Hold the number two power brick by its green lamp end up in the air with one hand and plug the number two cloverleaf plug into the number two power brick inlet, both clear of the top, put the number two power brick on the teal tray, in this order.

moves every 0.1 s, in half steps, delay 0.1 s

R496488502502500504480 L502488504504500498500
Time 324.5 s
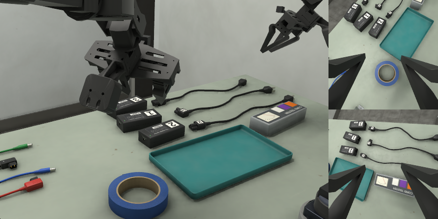C525 R569567480444581517554520582066 L493569401520583552591504459066

R493490507505502505500 L501490510
R486492518514504504500 L500494520504502498500
R474500535526506505500 L500502536504506498500
R456510551541504507500 L498510552506508497500
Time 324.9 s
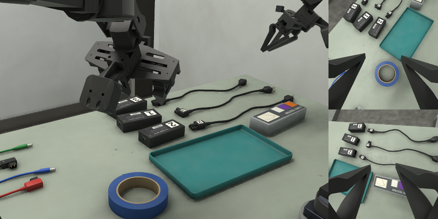C525 R568568483444580522556516581046 L493570402521583551591504458066

R437516559551498510500 L498516564507510495500
R421522553555490513500 L497520572507512495500
R411528536550478516500 L497522576507514495500
R406532513544466515500 L497524576507514493500
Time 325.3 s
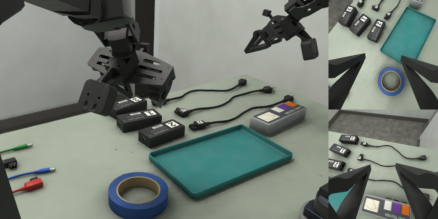C525 R555572492438566543554496584046 L493577413527582550586503449066

R401540488535452514500 L495526576507514493500
R397546466525440511500 L497526574507514493500
R405546452517440510500 L498524568507512495500
R421536452509446509500 L499518556507510495500
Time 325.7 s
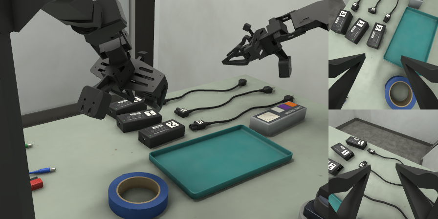C525 R540582487424558530527487595046 L492584423533581548581502442066

R437526456503456508500 L500512546507508495500
R446520459501460506500 L499508540505508495500
R449520456500458504500 L499512542505510495500
R452530444498448498500 L498520548507514495500
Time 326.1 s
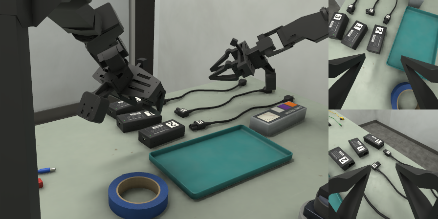C525 R533588481419556514509489599046 L492587427537580547578501437066

R462540431497440492500 L500528554507516495500
R477548423492436483500 L499534558507518493500
R493550427495438477500 L497536556505518493500
R505546440497446473500 L498534550507518493500
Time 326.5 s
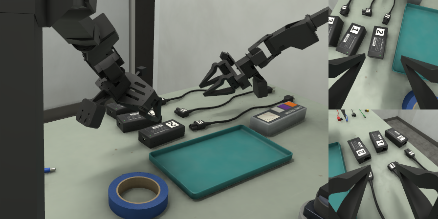C525 R529597469424563485476495597046 L492595435544579544570501429066

R511534459501458474500 L497526542507514495500
R511522477502472480500 L500516534505510495500
R505508489503482488500 L499504526504506497500
hold
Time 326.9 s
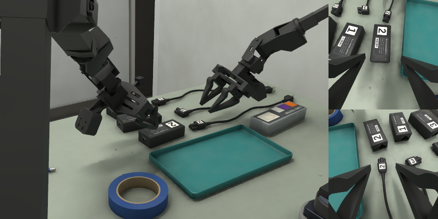C525 R532604463438573471459501591046 L492601439548577541565500424066

R494490499502494500500
hold
L501484510
hold
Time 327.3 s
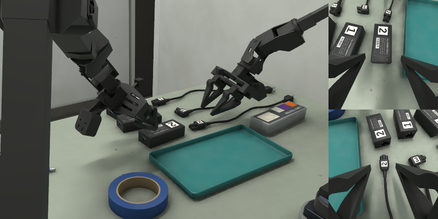C525 R533604462440574470456501590046 L492601440549577541565500424066

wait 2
R486492502 L504492515
R480500502 L510502519506500499500
R474512501500502504500 L515516526
R472522499 L519526528
R474524497 L517530526506500499500
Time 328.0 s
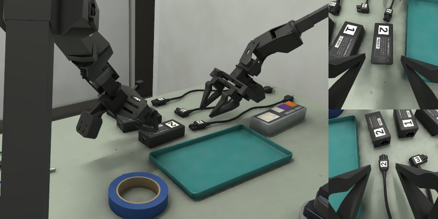C525 R532607463440574470456502590046 L493605441549577541565500424066

R476522497 L515528522
R478514499 L510518519
R480506502 L506506517
R484498502
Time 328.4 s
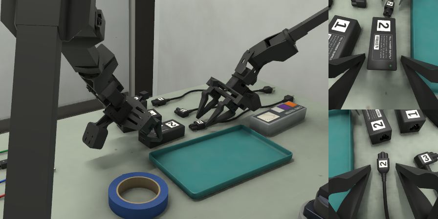C525 R530613462440574470457502590046 L495612443549577541564500423066

L504488515506500499500
hold
hold
hold
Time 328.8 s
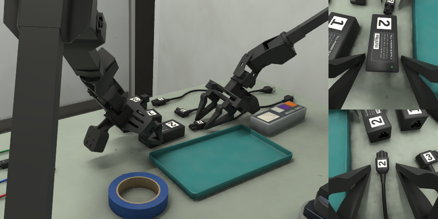C525 R529614462440574470457502590046 L495613443549576542564500423066

R488486501501500506460 L503484512506500499460
R488486501501500506460 L503484512506500499460
R488486501502500504460 L503484510504500498460
L501484510504498500460
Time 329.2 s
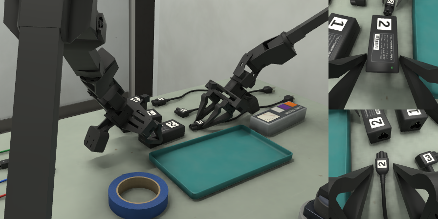C525 R529614462439573470457501590027 L495612443550576542564500423052

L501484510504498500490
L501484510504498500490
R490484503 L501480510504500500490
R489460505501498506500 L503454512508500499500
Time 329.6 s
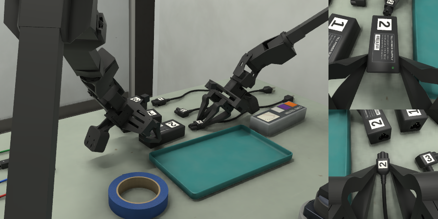C525 R529614462439574470457501590023 L495612443550576542564500424049

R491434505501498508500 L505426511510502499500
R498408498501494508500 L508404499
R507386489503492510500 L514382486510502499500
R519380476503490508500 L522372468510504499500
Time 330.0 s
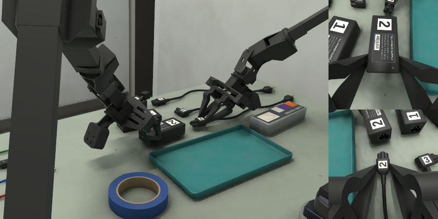C525 R530608461441574468455503589023 L496607442550576542564500423050

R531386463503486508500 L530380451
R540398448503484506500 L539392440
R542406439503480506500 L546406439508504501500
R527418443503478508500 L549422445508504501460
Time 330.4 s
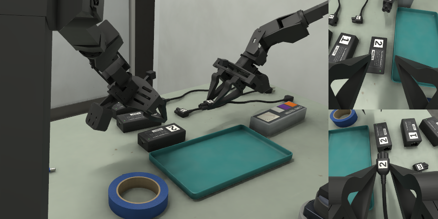C525 R536594455442573464449501586023 L501593434550576542563500423040

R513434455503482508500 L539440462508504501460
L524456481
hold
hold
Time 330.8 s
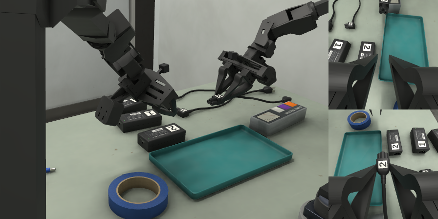C525 R538590449445573461442500582023 L506589429551576541562501421012

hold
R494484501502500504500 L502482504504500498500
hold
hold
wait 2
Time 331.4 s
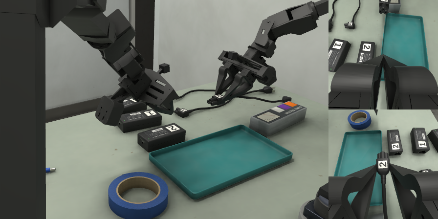C525 R538590450445574461442500582023 L506589429551576541562501421000

L490488513504500498540
L477496521504500498540
L454510535504502498540
L434524542502502498540
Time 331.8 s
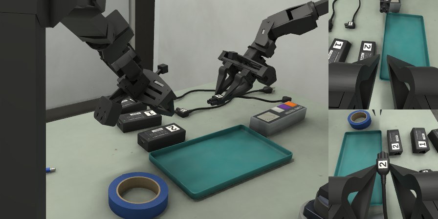C525 R538590450445574461442500582023 L502591431551576540560502420026

L428532544502502498540
L435534539502502496535
L454528531
L473518525
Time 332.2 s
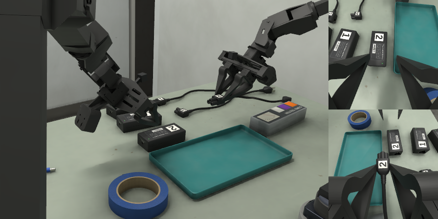C525 R538590450445574461442500582023 L492598435552576539559501419058

L488504519
hold
hold
hold
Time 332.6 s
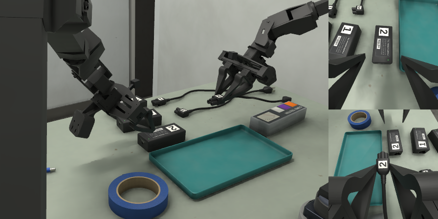C525 R538590450445574461442500582023 L491601436553576539559500419066

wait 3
L507492513504500500500
L512502518
L517518522
L521530523506500501500
L519536522
